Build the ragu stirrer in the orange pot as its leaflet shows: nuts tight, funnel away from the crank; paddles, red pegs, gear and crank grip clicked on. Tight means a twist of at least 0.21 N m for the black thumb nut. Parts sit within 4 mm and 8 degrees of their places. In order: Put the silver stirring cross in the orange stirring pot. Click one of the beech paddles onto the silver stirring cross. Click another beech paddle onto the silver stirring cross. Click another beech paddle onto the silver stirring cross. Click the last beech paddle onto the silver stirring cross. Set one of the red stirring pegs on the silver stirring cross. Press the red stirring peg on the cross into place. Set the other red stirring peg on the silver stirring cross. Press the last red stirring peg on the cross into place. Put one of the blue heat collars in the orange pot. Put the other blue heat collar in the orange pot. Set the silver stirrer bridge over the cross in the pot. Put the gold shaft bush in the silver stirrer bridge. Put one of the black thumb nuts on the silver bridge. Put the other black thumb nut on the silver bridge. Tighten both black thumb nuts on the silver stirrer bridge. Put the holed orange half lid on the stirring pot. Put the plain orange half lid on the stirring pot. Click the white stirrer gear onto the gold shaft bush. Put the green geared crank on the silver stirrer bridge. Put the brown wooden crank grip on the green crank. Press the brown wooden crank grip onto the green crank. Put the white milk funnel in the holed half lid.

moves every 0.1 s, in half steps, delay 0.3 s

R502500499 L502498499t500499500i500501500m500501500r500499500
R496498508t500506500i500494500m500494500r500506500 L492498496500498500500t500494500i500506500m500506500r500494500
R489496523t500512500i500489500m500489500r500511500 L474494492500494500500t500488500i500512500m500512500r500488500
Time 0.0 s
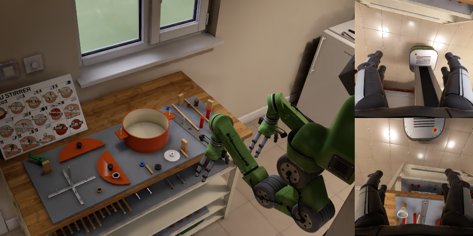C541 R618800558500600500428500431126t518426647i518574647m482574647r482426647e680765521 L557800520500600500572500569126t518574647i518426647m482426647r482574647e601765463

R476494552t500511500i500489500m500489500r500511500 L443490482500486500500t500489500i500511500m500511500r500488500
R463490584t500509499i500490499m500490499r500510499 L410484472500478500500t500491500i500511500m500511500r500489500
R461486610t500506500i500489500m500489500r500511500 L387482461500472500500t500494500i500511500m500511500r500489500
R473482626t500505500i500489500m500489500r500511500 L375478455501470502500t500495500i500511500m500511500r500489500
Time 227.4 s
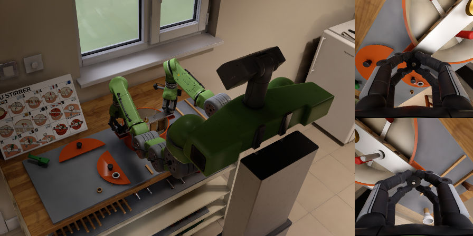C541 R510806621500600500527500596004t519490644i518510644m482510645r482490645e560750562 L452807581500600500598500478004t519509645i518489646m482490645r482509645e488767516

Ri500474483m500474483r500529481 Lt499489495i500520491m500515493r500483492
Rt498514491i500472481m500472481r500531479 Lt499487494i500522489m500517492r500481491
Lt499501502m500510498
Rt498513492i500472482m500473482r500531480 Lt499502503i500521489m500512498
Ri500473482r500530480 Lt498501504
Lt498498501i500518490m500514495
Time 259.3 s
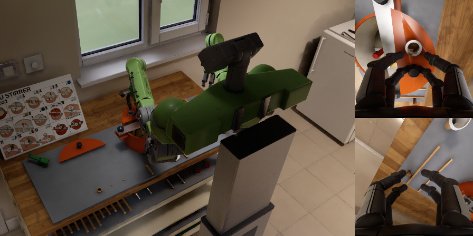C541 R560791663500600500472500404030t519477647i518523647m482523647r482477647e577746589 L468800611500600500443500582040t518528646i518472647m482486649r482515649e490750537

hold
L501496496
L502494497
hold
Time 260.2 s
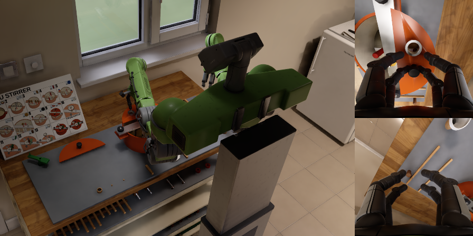C541 R560792663500600500472500404030t519477647i518523647m482523647r482477647e577746589 L469800612500600500443500582040t518528646i518472647m482486649r482515649e490750538

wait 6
L496508495
L495520494
L496524495
L498520496
L499516497
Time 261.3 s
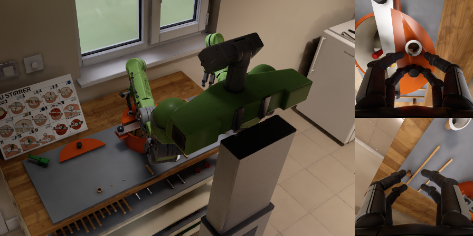C541 R560791663500600500472500404030t519477647i518523647m482523647r482477647e577746589 L468802611500600500443500582040t518528646i518472647m482486649r482515649e490750538

L499512497
L501506496
hold
hold
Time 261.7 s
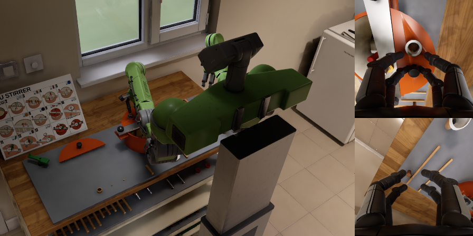C541 R560791663500600500472500404030t519477647i518523647m482523647r482477647e577746589 L468807611500600500443500582040t518528646i518472647m482486649r482515649e490753537

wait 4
Lm500489500r500512500
Lm500490499r500511500
Lr500511499
L499500497m500491499r500508499
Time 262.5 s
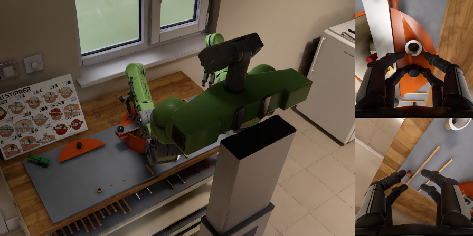C541 R560791663500600500472500404030t519477647i518523647m482523647r482477647e577746589 L468807611500600500443500582040t518528646i518472647m482486649r482515649e490754537

Lm500496499r500502499
Lr500500499
hold
Lr500499499
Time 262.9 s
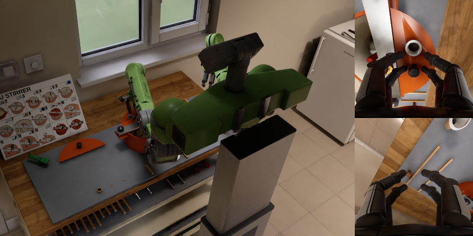C541 R560791663500600500472500404030t519477647i518523647m482523647r482477647e577746589 L468807611500600500443500582040t518528646i518472647m482476648r482526648e490754537

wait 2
L501484496m500498500r500502500
L499466494500502500500
L491450492
L479448485500504500500
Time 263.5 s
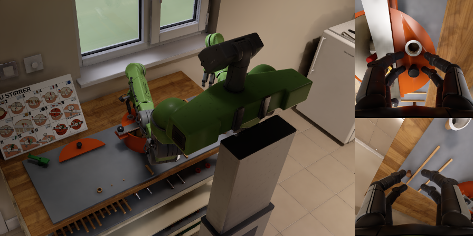C541 R560791663500600500472500404030t519477647i518523647m482523647r482477647e577746589 L468807611500600500443500582040t518528646i518472647m482474647r482526647e490754537

L452468472500510500500
L425492458498516499500
L402510448498520499500
L391518443500524500500
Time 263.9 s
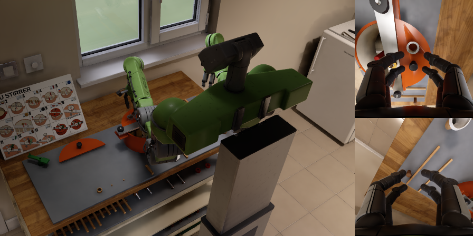C541 R560791663499600500472500404030t519477647i518523647m482523647r482477647e577746589 L464797610500600501445499584040t518528646i518472647m482472647r482528647e488749537

L389528439500524500500
L391536440499524502500
L393542441499522502500
L393544444500522500500
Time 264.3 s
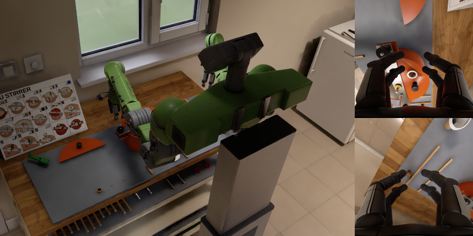C541 R560791663500600500472500404030t519477647i518523647m482523647r482477647e577746589 L443800599501600500459500591040t518528646i518472647m482472647r482528647e480749531

L394546442500522500500
L396546443501522503500
L402546448501520503500
L415544454501518503500
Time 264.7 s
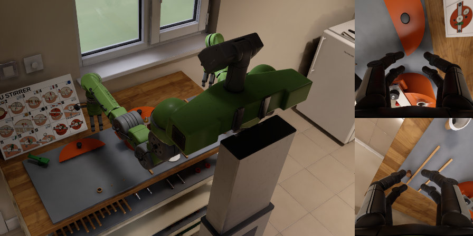C541 R560791663499600500472500404030t519477647i518523647m482523647r482477647e577746589 L419810586501600499476501597040t518528646i518472647m482472647r482528647e468751526

L444536469501512503500
L472528484501506503500
L490514493
hold
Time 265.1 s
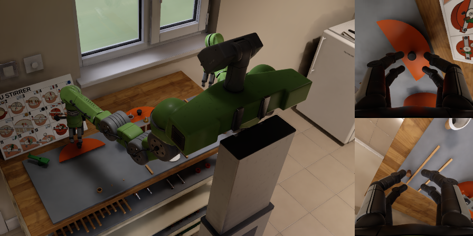C541 R560791663500600500472500404030t519477647i518523647m482523647r482477647e577746589 L399820576501600498490502599040t518528646i518472647m482472647r482528647e456750524

hold
hold
hold
L502498497
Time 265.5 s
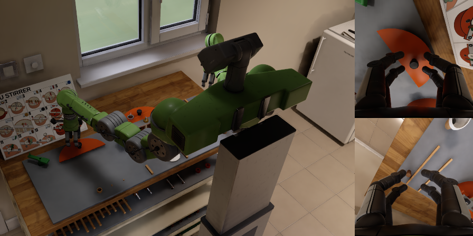C541 R560791663500600500472500404030t519477647i518523647m482523647r482477647e577746589 L397823575500600499492501600040t518528646i518472647m482472647r482528647e454750523

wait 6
L504498498
hold
hold
hold
L504514498501502498500
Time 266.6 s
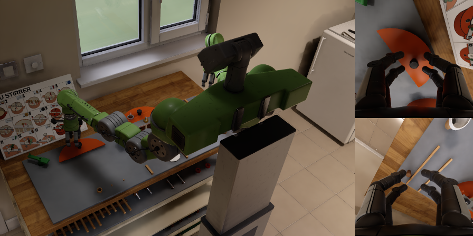C541 R560791663500600500472500404030t519477647i518523647m482523647r482477647e577746589 L397823575500600499491501600040t518528646i518472647m482472647r482528647e454750523

L506530499499502497500
L504536498
L502534497
L502520497
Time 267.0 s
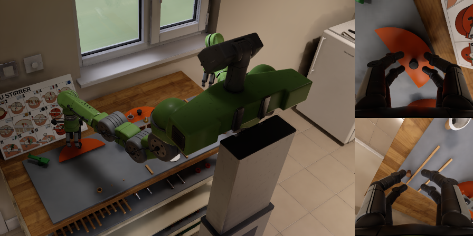C541 R560791662500600500472500404030t519477647i518523647m482523647r482477647e577746589 L398825575501600499492501600040t518528646i518472647m482472647r482528647e454751524

hold
hold
hold
Lm500509499r500492500
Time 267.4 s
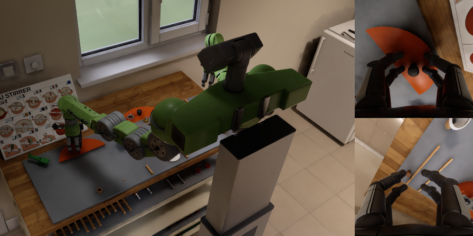C541 R560791663500600500472500404030t519477647i518523647m482523647r482477647e577746589 L398831575501600498492502600040t518528646i518472647m482472647r482528647e453752525

Lm500511501r500490501
Lm500511501r500490501
Lm500511500r500488500
Lm500510499r500490499
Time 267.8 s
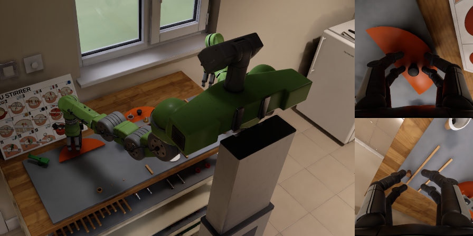C541 R560791662500600500472500404030t519477647i518523647m482523647r482477647e577746589 L398831575501600498492502600040t518528646i518472647m482476647r482524647e453752525

Lm500515496r500491498
Lr500488496
Lr500486495
hold
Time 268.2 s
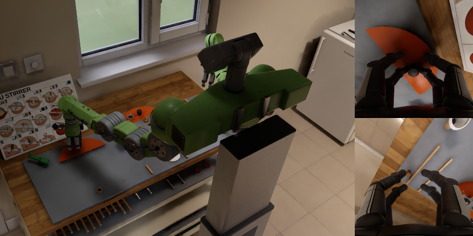C541 R560791663500600500472500404030t519477647i518523647m482523647r482477647e577746589 L398831575501600498492502600040t518528646i518472647m482484649r482515648e453752525

hold
hold
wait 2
L503494495
hold
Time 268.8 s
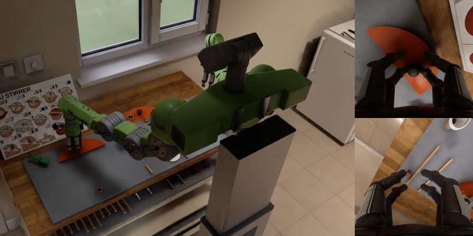C541 R560791663500600500472500404030t519477647i518523647m482523647r482477647e577746589 L398831575501600498492502600040t518528646i518472647m482485649r482514648e453752525

hold
hold
L504482498500498500500
L508468498500494500500
L524450500500480500500
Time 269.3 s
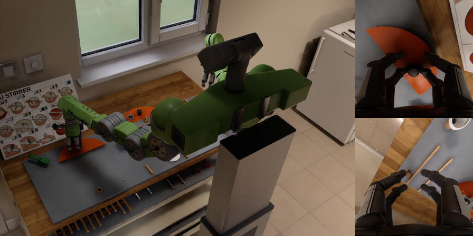C541 R560791663500600500472500404030t519477647i518523647m482523647r482477647e577746589 L398831575501600498492502600040t518528646i518472647m482485649r482515648e453752524

L545436502500464500500
L567422505500440500500
L588418507501422498500
L600414510499410497500
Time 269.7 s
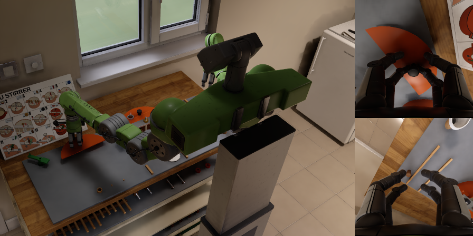C541 R560791663500600500472500404030t519477647i518523647m482523647r482477647e577746589 L401824575501600499482501598040t518528646i518472647m482485649r482514648e456753523

L603414512499406497500
L601420511498406499500
L601432511498406496500
L600456513498406496500
